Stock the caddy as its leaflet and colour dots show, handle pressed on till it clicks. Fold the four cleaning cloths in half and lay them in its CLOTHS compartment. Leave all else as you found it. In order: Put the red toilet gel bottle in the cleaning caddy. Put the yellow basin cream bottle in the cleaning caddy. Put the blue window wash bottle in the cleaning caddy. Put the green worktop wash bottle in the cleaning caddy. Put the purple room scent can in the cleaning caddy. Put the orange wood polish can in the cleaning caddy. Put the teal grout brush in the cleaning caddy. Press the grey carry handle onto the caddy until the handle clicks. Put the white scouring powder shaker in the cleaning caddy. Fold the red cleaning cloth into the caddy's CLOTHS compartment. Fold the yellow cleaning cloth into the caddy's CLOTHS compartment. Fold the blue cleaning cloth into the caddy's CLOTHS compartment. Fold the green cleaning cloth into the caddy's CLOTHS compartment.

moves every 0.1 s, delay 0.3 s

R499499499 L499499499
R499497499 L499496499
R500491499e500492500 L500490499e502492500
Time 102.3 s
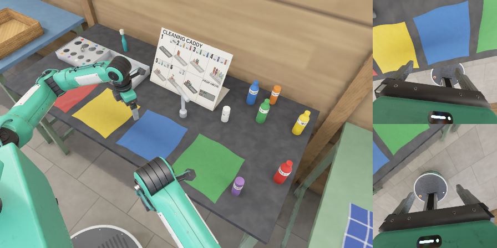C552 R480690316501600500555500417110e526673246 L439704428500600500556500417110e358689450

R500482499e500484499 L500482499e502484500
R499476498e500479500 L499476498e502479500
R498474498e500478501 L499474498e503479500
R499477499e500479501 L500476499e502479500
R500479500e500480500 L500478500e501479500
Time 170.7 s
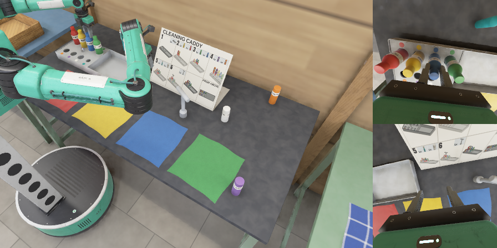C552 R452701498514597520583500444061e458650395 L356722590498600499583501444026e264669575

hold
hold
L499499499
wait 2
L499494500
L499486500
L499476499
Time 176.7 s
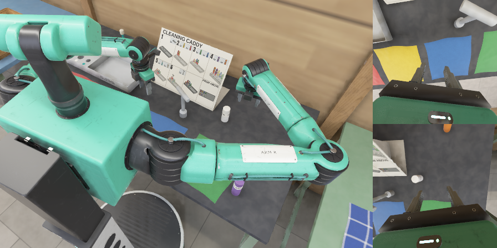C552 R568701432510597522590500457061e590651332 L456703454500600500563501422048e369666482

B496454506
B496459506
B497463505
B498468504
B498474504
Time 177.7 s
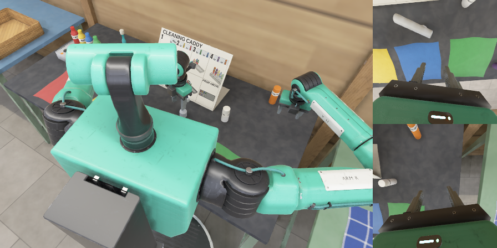C552 R604702416509597523592500461061e630651317 L492703433500600500566501425048e403666457

hold
hold
hold
L504499494500501500516
L508499489500503500500
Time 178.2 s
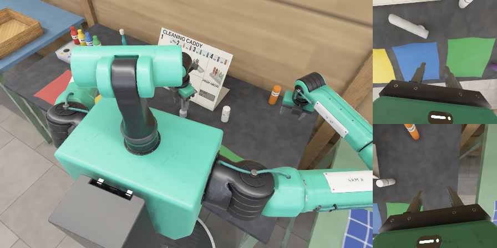C552 R606701415510597523592500461061e632651316 L493703432500600500567500425048e405666456

L516500482500506500500e521488505
L523500475500508500500e532486505
L528500469500510500500e538494503
L531501466500511499500
L531500465500511499500
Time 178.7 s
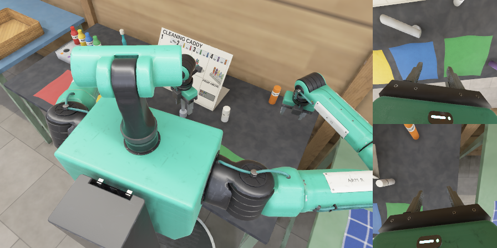C552 R606701415509597522592500461061e632651316 L498704427500600500563500422064e411664457

L531500465500511500500
L531501465500511500500
L531502464499511499500
L529505463499511499500
L526508462500511499500
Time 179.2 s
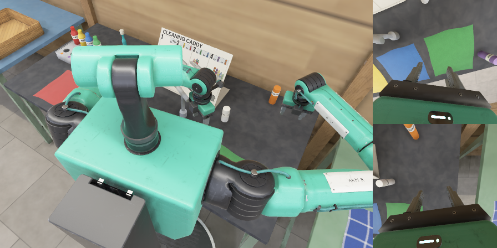C552 R606701415509597522592500461061e632651316 L514704409499600500546501411064e436663455

L524511462500510500500
L524512462500509500500
L523513461500509499500
L523513461500509499500
L523514462500509499500
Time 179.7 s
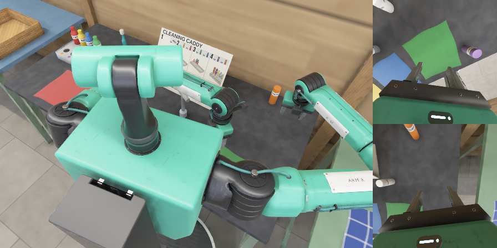C552 R606701415509597523592500461061e632651316 L530708389499600500527500404064e460666447

L522513462500509499500
L520512465500509499500
L518510469500508499500e525501478
L513508477500505500500
L508504486500503500500
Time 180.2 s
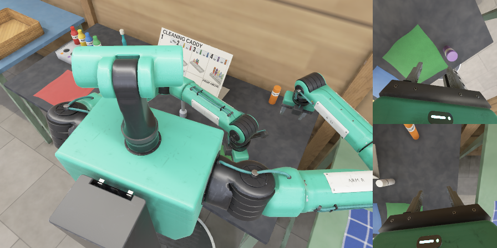C552 R606701415509597522592500461061e632651316 L543716368499600500510500400064e479670433

L503501493
hold
hold
hold
L499504499
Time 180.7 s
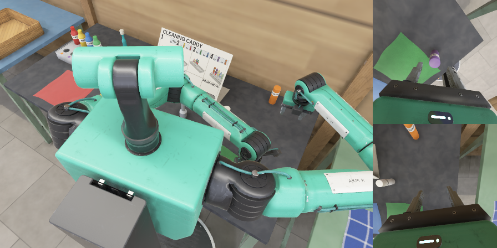C552 R606701415509597523592500461061e632651316 L550720357499600500501500400064e488670425

L499509499
L499515500500501499500
L499521500
L500524500
L500523500
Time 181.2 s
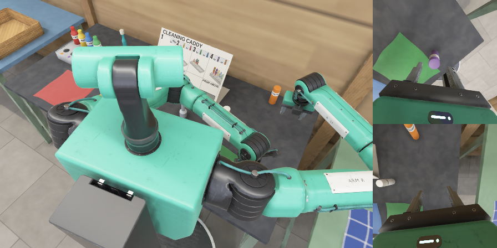C552 R606701415509597523592500461061e632651316 L550722357500600500501500400064e488671424

L499517500
L499510499
L499504499
hold
hold
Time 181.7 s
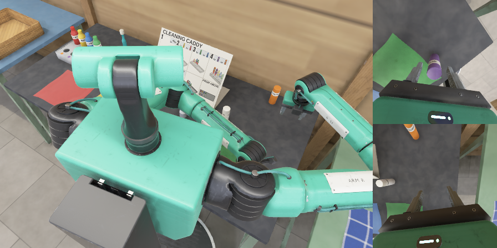C552 R606701415509597523592500461061e632651316 L551734357500600500500500400064e486677423

L499499500499500500460
L499499500500500500460
L499499500500500500460
L499499499500500500465
hold
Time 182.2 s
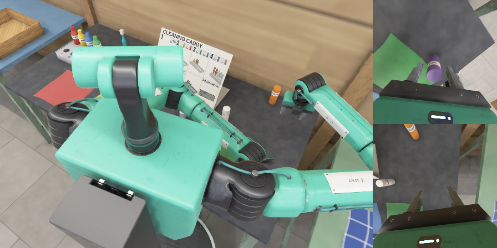C552 R606701415509597523592500461061e632651316 L551735357500600500500500400052e486677423

hold
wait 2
L499493499
L499485500
L499474500
L498465500
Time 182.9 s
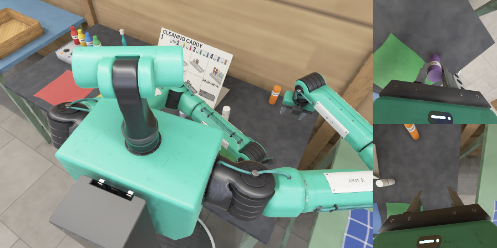C552 R606701415509597523592500461061e632651316 L551735357500600500500500400035e486677423

L496458502500499500500e502478507
L493457507500497500500e498479510
L484466518500494500500e487487517
L476479529500491500500e475493525
L471490535500489500500
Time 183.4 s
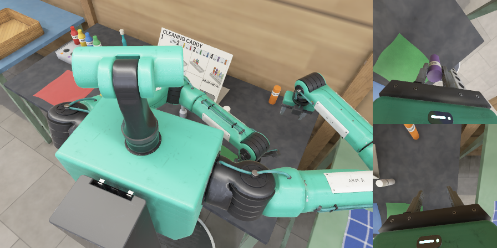C552 R606701415509597523592500461061e632651316 L550720357500600500501500400035e487670425

L469495536500489500500
L469497537500488500500
L470498537500488501500
L470498536500488501500
R499499500 L470498536500488500500
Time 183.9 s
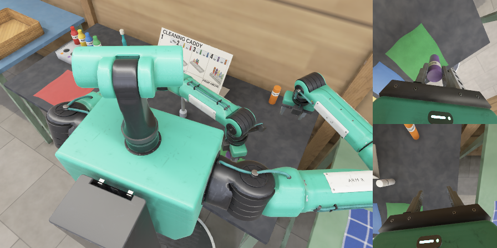C552 R606701416509597522592500461061e632651316 L538710373501600500517499402035e473667439

R499500505 L469499537500488500500
R500502512 L468498536501489501500
R501505523 L467498535501489501500
R503508532501501499500 L465499533500488500500
R504510539 L462499529500488500500
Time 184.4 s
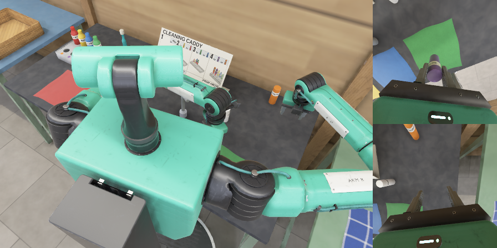C552 R606702416509597523592500461061e632651317 L522709394501600499540499408035e449668451

R504511542501501499500 L460499526500488500500
R505511543501502499500 L459499524500488501500
R505511544 L458499523500489501500e447495500
R505510544502501499500 L458499523500489500500e447494496
R505510544502501499500 L458500524500488500500e445494493
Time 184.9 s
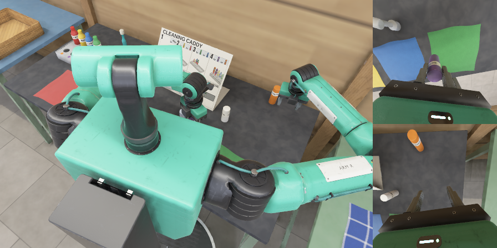C552 R609707435510597523592500460061e630654333 L503708412501600500559499419035e422667456

R505510544502501499500 L457500524500488500500e447495489
R505510545502501499500 L457499524500488501500
R505510544502501499500 L458499523500488501500
R505510543502502499500 L459499522500489500500
R505509540 L462500521500490500500
